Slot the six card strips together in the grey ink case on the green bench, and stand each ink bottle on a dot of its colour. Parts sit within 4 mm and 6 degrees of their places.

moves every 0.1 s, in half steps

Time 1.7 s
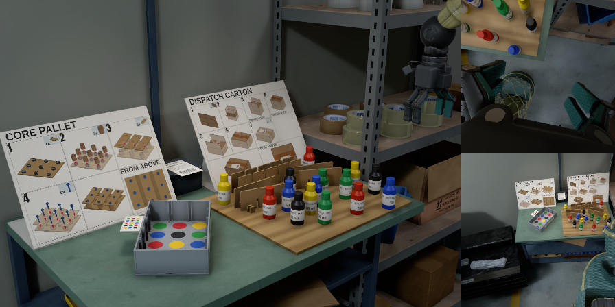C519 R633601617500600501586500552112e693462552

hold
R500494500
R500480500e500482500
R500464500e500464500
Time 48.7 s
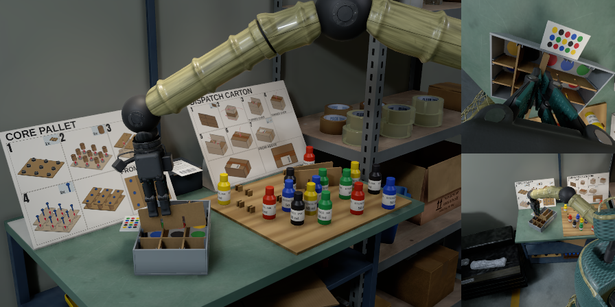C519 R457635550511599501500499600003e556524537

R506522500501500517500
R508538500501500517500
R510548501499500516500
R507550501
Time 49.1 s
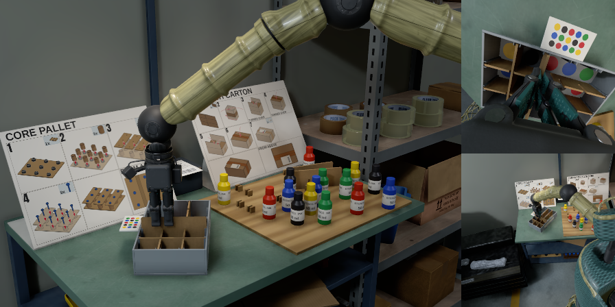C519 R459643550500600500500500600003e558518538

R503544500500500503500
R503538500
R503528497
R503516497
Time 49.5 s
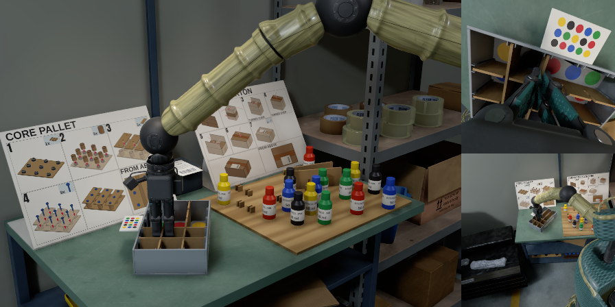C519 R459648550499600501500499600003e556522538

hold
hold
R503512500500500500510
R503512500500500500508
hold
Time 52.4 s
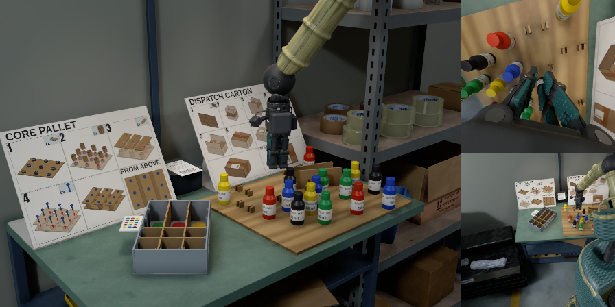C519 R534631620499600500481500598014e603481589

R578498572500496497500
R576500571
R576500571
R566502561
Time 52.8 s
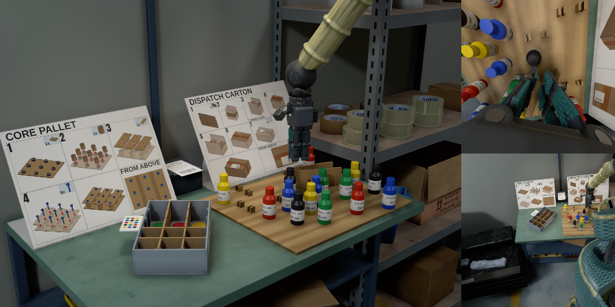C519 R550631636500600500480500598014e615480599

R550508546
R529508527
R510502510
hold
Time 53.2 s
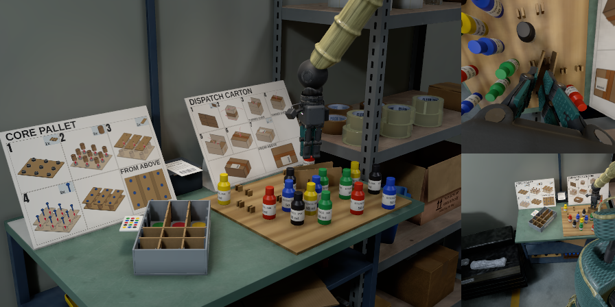C519 R558633643500600500480500598014e620481604

R500498497
hold
R500510500
R501524499
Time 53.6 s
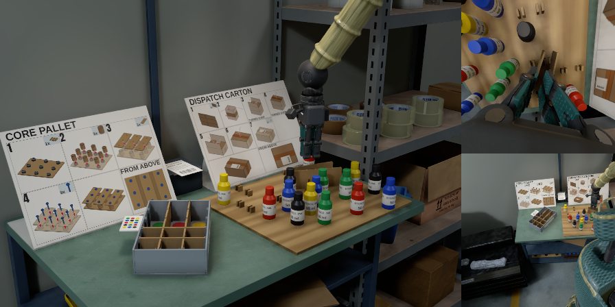C519 R558633643501600500480500598014e620481604

R501542499
R500558497
R500558497
R501546499
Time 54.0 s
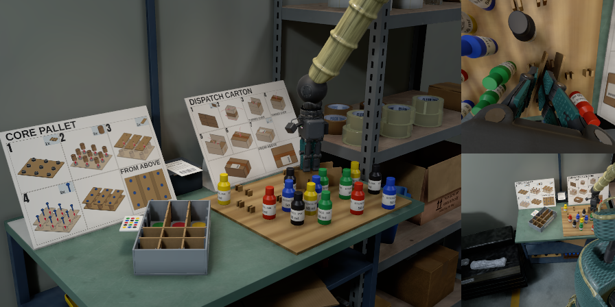C519 R558644642501600500480500598014e615488607

R500528500
hold
hold
R500498497501500501486
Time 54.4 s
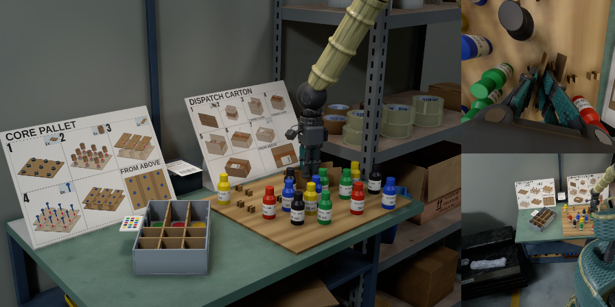C519 R558648643501600500480500598014e613491608

hold
hold
hold
hold
R501492499
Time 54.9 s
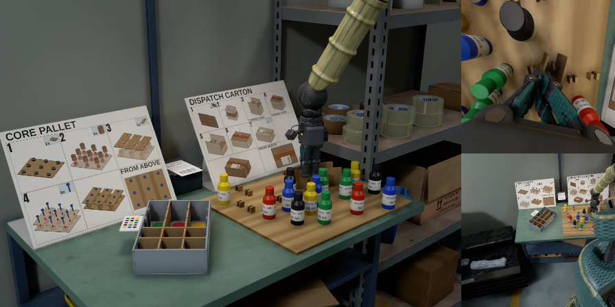C519 R558648643500600500480500598003e613490607

R501484499
R500478500
R499478499
R499480499
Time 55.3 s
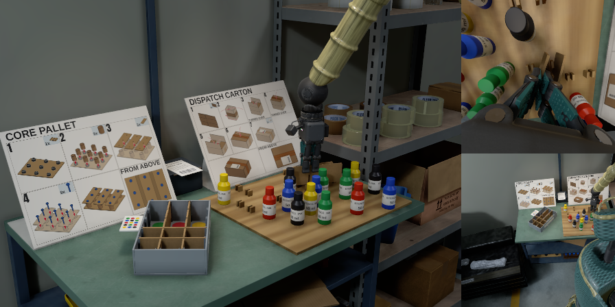C519 R558644643500600501480499598003e615488607

R501484499
R501490499
hold
hold
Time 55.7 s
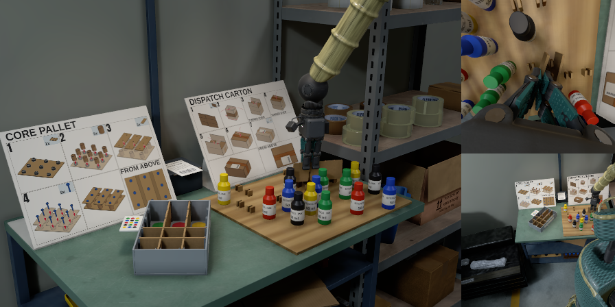C519 R558642643500600501480500598003e616486606

hold
R499474499
R496446496
R487420488
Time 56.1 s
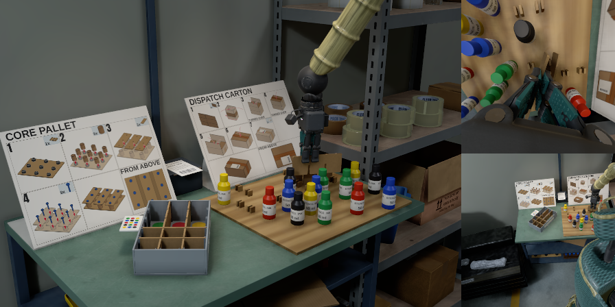C519 R557635642500600500480499598003e618483604

R475408477
R458416463499500499500
R442436451
R424462441500502500500
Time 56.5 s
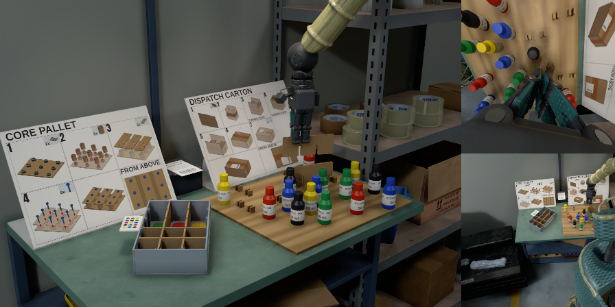C519 R547618634500600500480500598003e619474596

R415482432500504500500
R411496428500506500500
R412502427499506501500
R412502430499506501500
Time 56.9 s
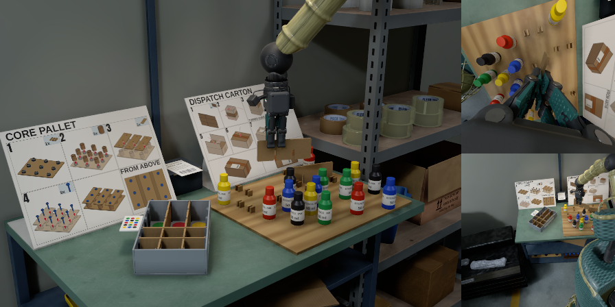C519 R528617618500600500484500599003e606475585

R412502430499506501500
R412504427500508500500
R412504427500508500500
R412502427500508500500
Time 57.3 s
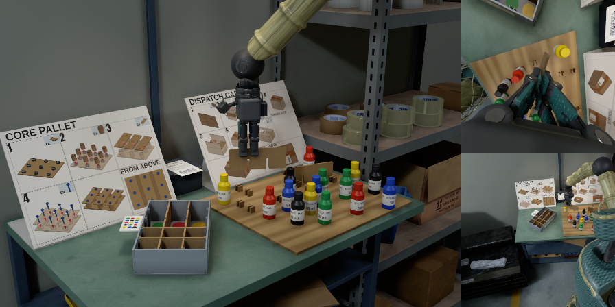C519 R509618603501600500490500599003e593480574

R412502430500508503500
R412502430500508503500
R414504428499508501500
R414504428500506500500
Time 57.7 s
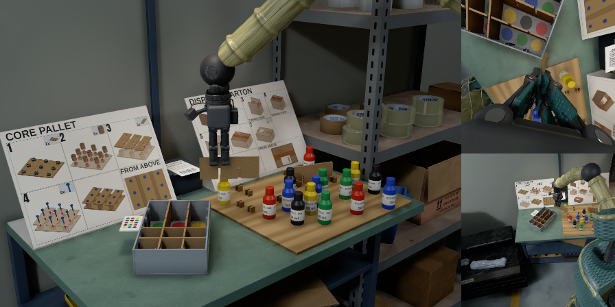C519 R490619587501600500496500600003e581487563

R412508430501504501500
R412510427500504503500
R414514428499504501500
R417524434
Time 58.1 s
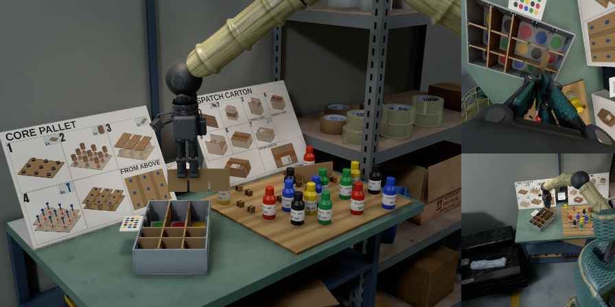C519 R470621572501600500499500600003e570498552

R423534436
R443540453
R468538473
R487524491
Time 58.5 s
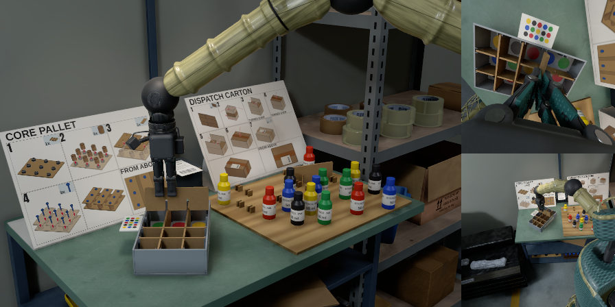C519 R460629563501600500499500600003e562511546

hold
hold
hold
R499510499503502491500
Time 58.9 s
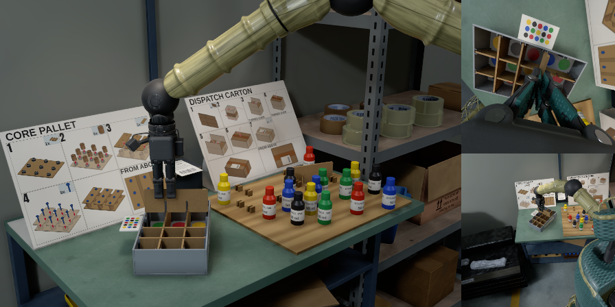C519 R459630563501600500499500600003e561512546

R493520499502502483500
R486526498501502482500
R486522501499500486500
R492516500
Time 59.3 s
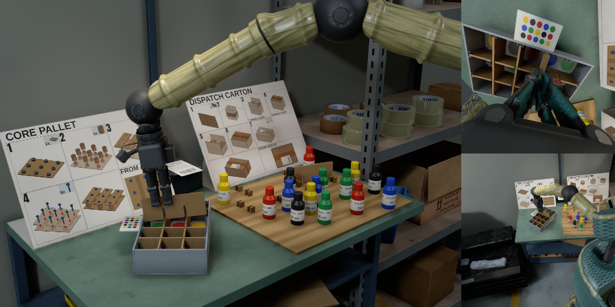C519 R457635563513599500500500600003e557525544

R497510500
R501514499500500511500
R506522500501500517500
R508536500499502518500
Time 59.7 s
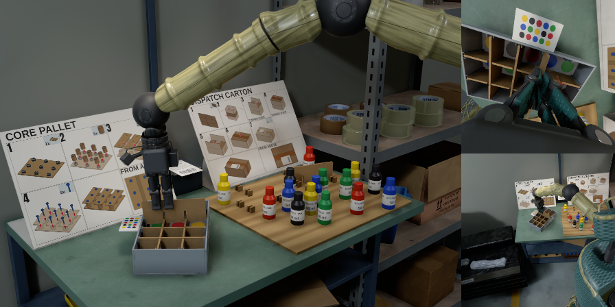C519 R458638563505600501500499600003e557523545

R511548500499502516500
R508552500
R504546498500500503500
R501538499
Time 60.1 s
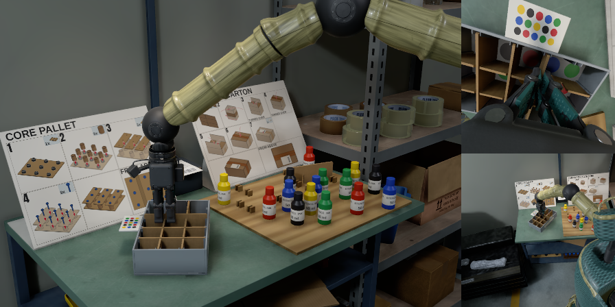C519 R459647563500600501500499600003e557523546

R501530499
R501516499
hold
hold
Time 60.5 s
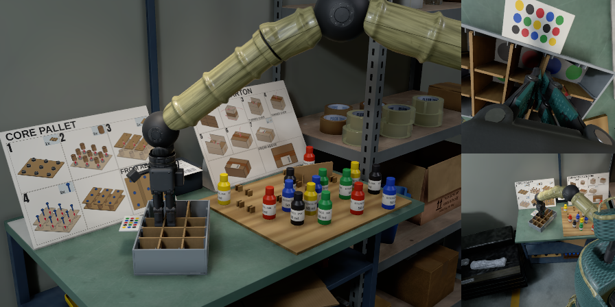C519 R459649563500600501500499600003e557525546

R503510500499500501510
R503510500499500501508
hold
hold
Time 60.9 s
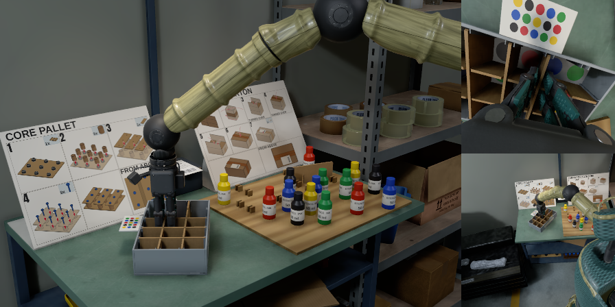C519 R459650563500600500500500600014e557525546

R500484497
R499464499
R506448505
R518440516
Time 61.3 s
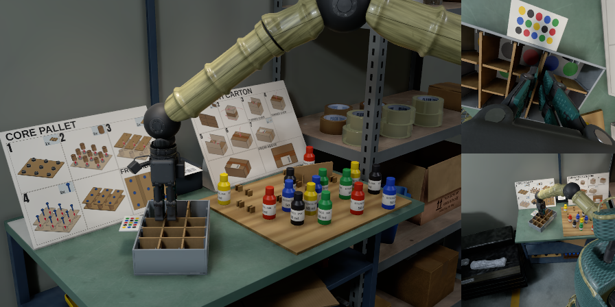C519 R460642564499600500500500600014e558520546

R537446534
R560458556
R576472571500496500500
R581480575500494500500
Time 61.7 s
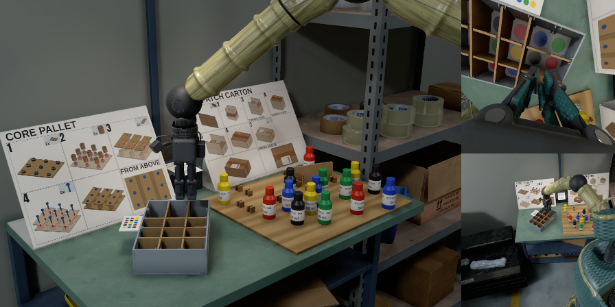C519 R473634576498600500498500600014e566506553

R582484576501492499500
R581488575500490497500
R581492575500488497500
R582494576501488499500
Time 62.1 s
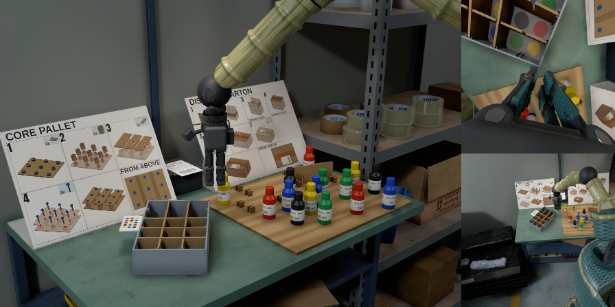C519 R491632593499600500490500599014e576496565

R581492575500486500500
R581492575499486499500
R582492576500486497500
R581494575501486499500
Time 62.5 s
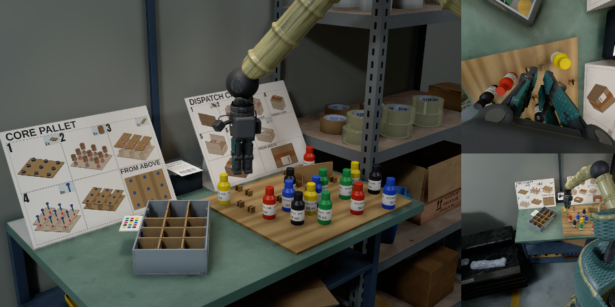C519 R509631609499600500479500598014e587490579

R581494575501486499500
R582494573500486500500
R582494573499488499500
R582494576500490497500
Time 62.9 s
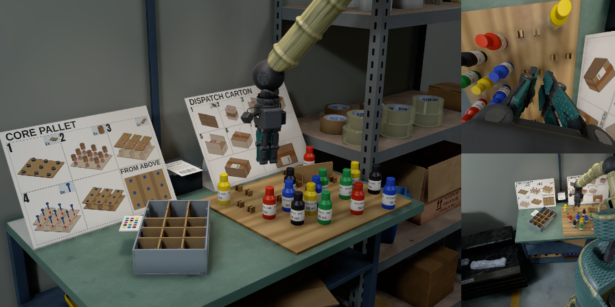C519 R527630626500600500470500595014e601485592

R581496575501490499500
R581496575501492499500
R582498573500494500500
R581502575500496500500
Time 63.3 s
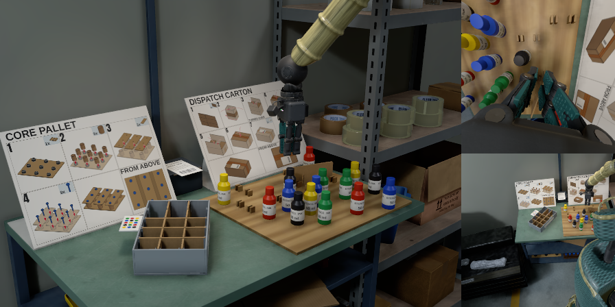C519 R545629642499600500464500593014e615484603

R570510565
R551518545
R529516524
hold
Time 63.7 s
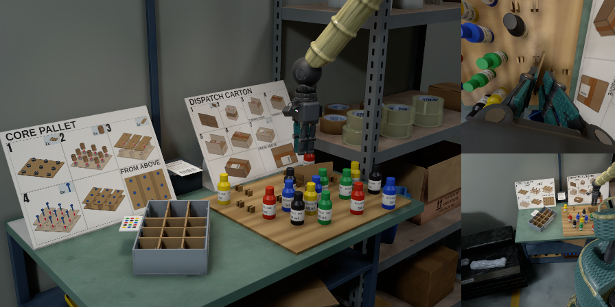C519 R554633651500600500464500593014e623486610

hold
R499498499
hold
R500508500
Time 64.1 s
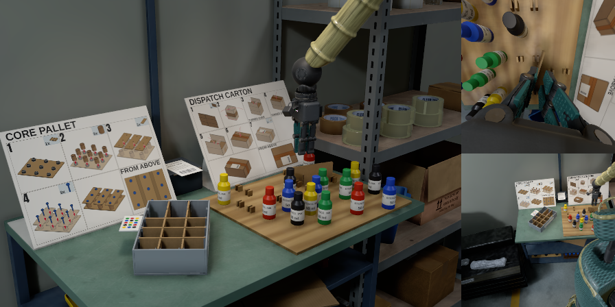C519 R554633651500600500464500593014e622486610

R501524499
R500542497
R500558497
R500558500
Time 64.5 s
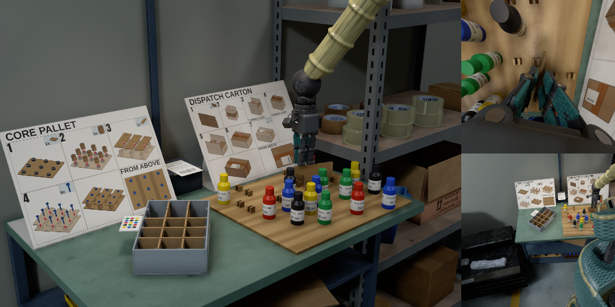C519 R554643651500600500464500593014e619491612

R500546500
R501526499
hold
R500498497
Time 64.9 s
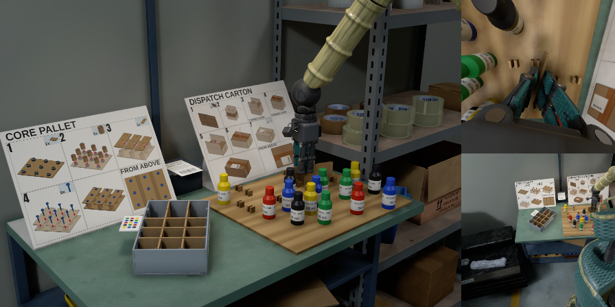C519 R554648651500600500464500593014e616495613

R499498499500500500486
R500500500
hold
R501500499
R501498499
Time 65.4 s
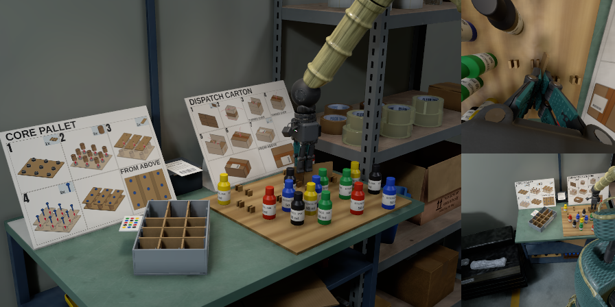C519 R554648651500600500464500593003e616495613

R501492499
R499484499
R499480499
R500480497
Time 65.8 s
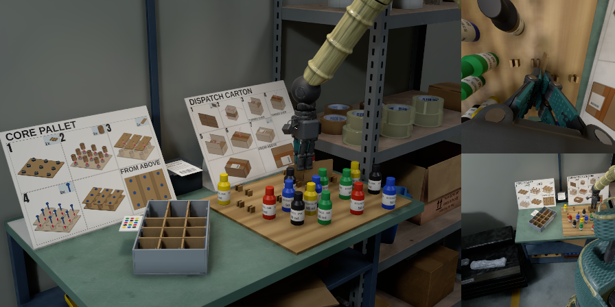C519 R554645651500600500464500593003e617494613

R501480499
R500482500
R499488499
hold
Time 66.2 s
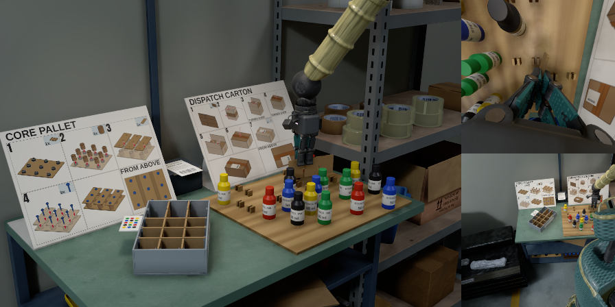C519 R554642651500600500464500593003e619491612

hold
hold
hold
R499478499
R494456495
